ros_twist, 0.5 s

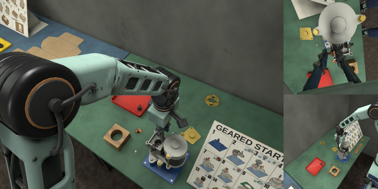R 462 41 1021, -1 2 -100, -100 -1 1, 23. Base. Camera 163 -159 1719, 45 42 -79, 58 -81 -10

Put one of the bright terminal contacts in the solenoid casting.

twist: {linear: {x: -0.002, y: 0.009, z: 0.000}, angular: {x: 0.00, y: 0.00, z: 0.00}}
gripper: {position: 0.014}
cmd_vel: {linear: {x: 0.000, y: 0.000}, angular: {z: 0.000}}
